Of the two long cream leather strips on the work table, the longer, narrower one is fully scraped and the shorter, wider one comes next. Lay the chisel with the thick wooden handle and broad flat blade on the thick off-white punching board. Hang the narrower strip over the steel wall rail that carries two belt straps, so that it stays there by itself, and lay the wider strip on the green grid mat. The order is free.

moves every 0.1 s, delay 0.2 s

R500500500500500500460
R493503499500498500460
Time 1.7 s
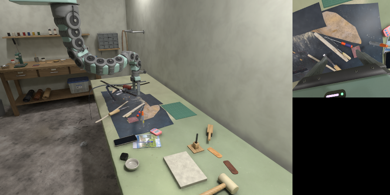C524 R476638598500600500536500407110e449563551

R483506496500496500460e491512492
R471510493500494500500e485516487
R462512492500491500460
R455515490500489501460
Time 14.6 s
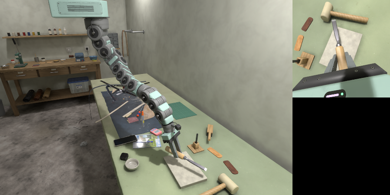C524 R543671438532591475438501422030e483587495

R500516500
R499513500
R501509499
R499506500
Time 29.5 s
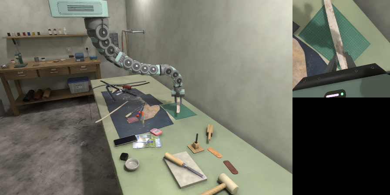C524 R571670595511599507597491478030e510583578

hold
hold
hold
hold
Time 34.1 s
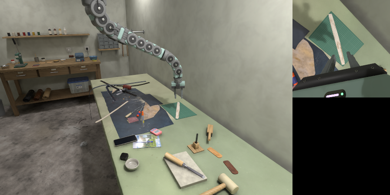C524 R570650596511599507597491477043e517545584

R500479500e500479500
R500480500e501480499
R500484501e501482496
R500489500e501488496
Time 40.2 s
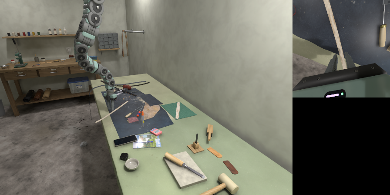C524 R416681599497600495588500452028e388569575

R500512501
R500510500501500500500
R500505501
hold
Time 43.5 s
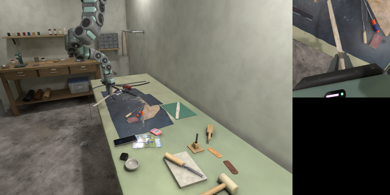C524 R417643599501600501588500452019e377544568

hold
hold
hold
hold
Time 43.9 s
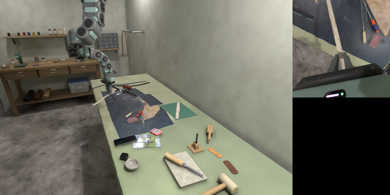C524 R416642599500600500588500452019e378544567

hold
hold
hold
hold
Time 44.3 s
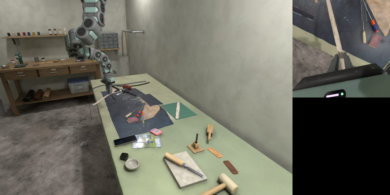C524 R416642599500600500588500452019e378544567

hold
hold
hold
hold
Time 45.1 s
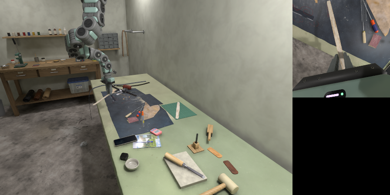C524 R416642599500600500588500452019e378544567

hold
hold
hold
hold
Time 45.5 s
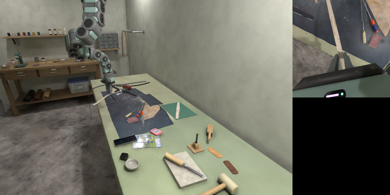C524 R416641599500600500588500452019e378544567

hold
hold
hold
hold
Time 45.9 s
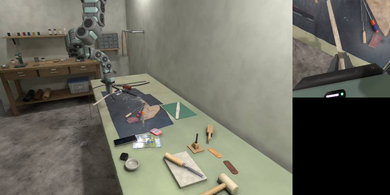C524 R416642599500600500588500452019e378544567

hold
hold
hold
hold
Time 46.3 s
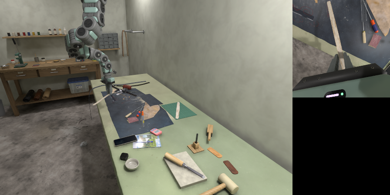C524 R416642599500600500588500452019e378544567

hold
hold
hold
R502499501
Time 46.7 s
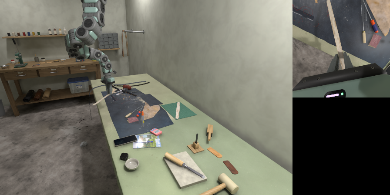C524 R416641599500600500588500452019e378544567

R509496504e507508499
R519492509e516517498
R530487515500499500500e525521505
R538483520500498500500e528517519
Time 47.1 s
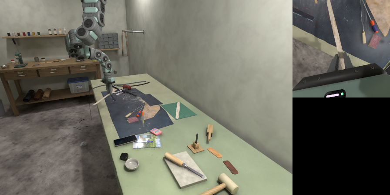C524 R418641600500600500588500452019e379545567

R543481522500498500500e527508534
R545481522e525498547
R546480523500499500500e526489555
R546480522499498500500e528485555
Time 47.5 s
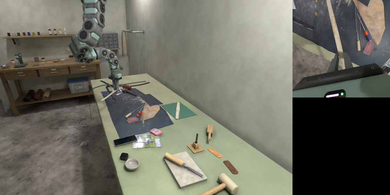C524 R433634607500600501589500454019e390552574

R545480523e532483552
R544481522500498500500e536487543
R545480522e539487537
R546479521500499500500e542489532
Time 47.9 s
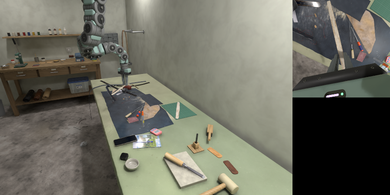C524 R453626618500600500590500456019e402546597

R547479521500498500500e544487529
R547479518e544485525
R546478514500499500500e545487519
R548477511e546484516
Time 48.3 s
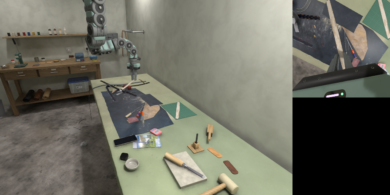C524 R473617627500600500591500458019e420541612

R548476508501499500500e547482512
R549475506501498500500e548483507
R549476501e549486502
R548475498500499500500e548482500
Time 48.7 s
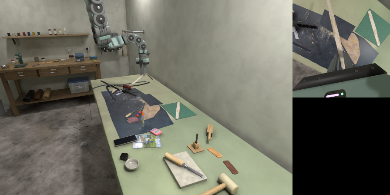C524 R493607632500600500591500459019e440534619

R547474494500499500500e547479496
R547474492501498499500e547480491
R547474488
R545473486501499500500
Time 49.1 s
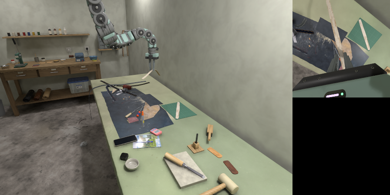C524 R514596632500600500592500461019e462526619

R545473484
R544475482500499500500
R544474481
R543472481501499500500
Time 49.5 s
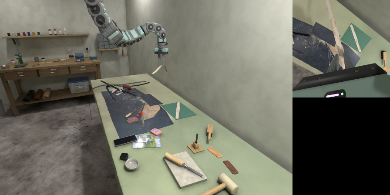C524 R534584626500600500593500463019e482518613

R541469482502499499500
R538466483
R534462485503500499500
R532458484504500498500
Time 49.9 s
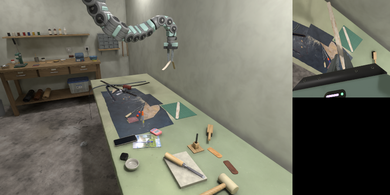C524 R553572617501600500593499464019e502507598

R527455487505500498500
R524453489506500498500e521458468
R521450489506501497500e517454467
R516449491506501497500e512455468
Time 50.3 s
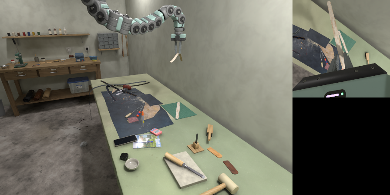C524 R566555611503600505593499464019e517491584

R511450492507501497500e509457467
R512446493507501496500e507455468
R511447492507502496500
R510448493507502497500
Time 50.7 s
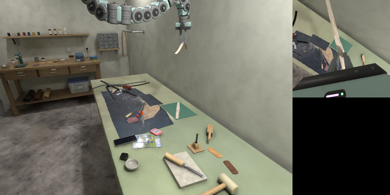C524 R574533607508599513593498463019e522471570

R509452494507501498500
R508456495505501498500
R506467496504501498500
R505477498503500498500
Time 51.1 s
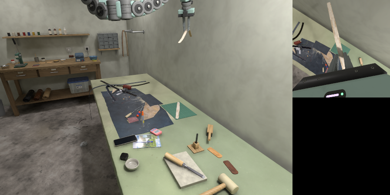C524 R578510604514596523592496460019e525459561

R503490498
hold
Re496479492
hold
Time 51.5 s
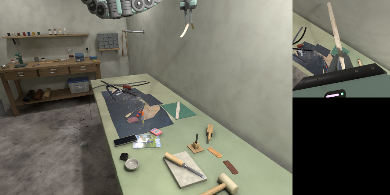C524 R580499602516595527591496459019e526451558

hold
B500501500
B500504500
B500509500
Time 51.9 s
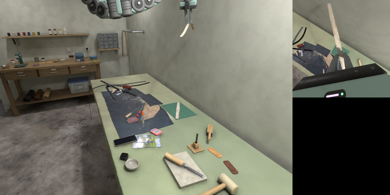C524 R580499602516595527591496460019e526452558

B499515500
B499520500
B500526500
B500531500
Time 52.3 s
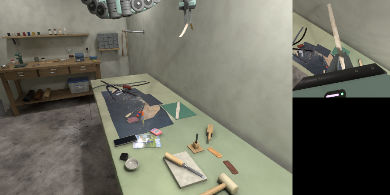C524 R579499606516595527591496460019e524452561

B499535500
B499540500
B499545499
B499549499
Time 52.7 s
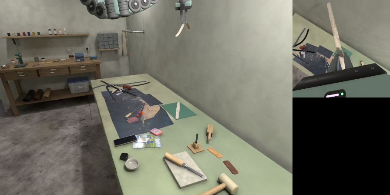C524 R574499618516595527591496460019e519452574

B499552500
B499555500
B499559500
B499562500
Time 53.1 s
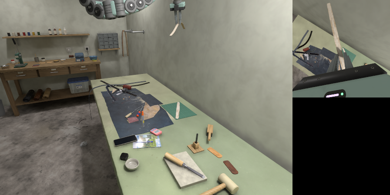C524 R566499638516595527591496459019e511452593

B499565500
B499567499
B499569499
B499570500
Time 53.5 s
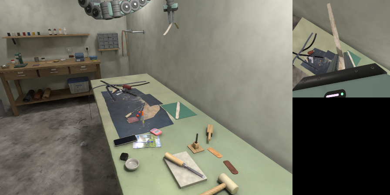C524 R555499663516595527591496459019e500452619

B499571500
B499572500
B498572500
B498571500
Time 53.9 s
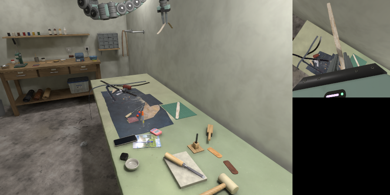C524 R543499692516595527591496459019e488452648

B499571499
B499570499
B499568500
B499566500
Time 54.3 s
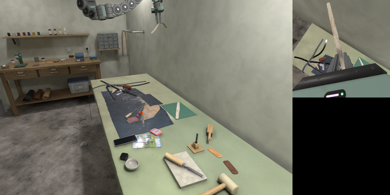C524 R531499722516595527591496459019e476452678

B499565500
B499562500
B499559500
B499556499
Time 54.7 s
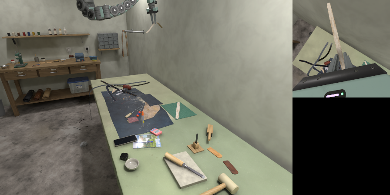C524 R520499750516595527591496459019e465452705

B499552499
B499548500
B499544500
B499539500
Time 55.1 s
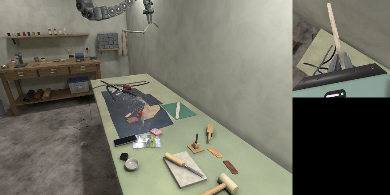C524 R510499773516595527591496459019e455452729

B499534500
B500530500
B500525500
B500520500
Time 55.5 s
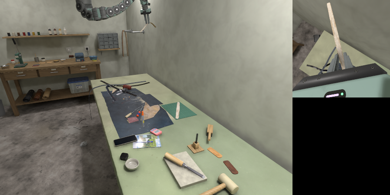C524 R503499789516595527591496459019e448452745

B499514500
B499509500
hold
B500503500
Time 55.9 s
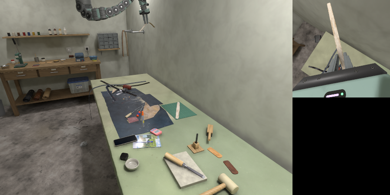C524 R500499798516595527591496459019e445452754

B500507500
B500513500
B500518500
B500524500
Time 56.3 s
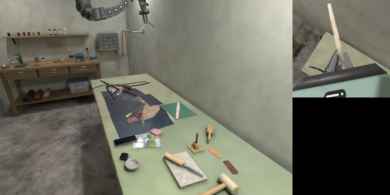C524 R499499800516595527591496459019e444452756

B500529500
B499534500
B499538500
B499542500
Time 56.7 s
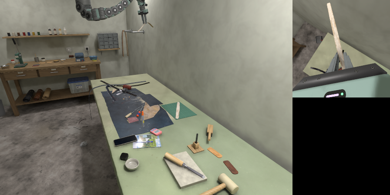C524 R495499810516595527591496459019e440452765

B499547500
B499551500
B499554500
B499558500
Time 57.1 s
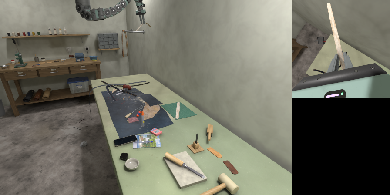C524 R488499827516595527591496459019e433452783

B499561500
B499564500
B499566500
B499568500
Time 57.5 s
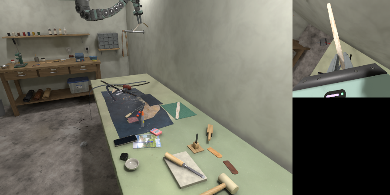C524 R478499851516595527591496459019e423452807

B499569500
B499571500
B498572500
B498572500
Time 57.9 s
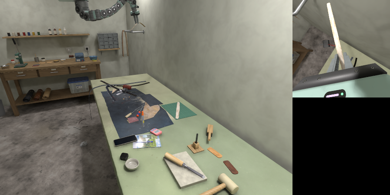C524 R467499879516595527591496459019e412452835

B499572500
B499571500
B499570500
B499569500
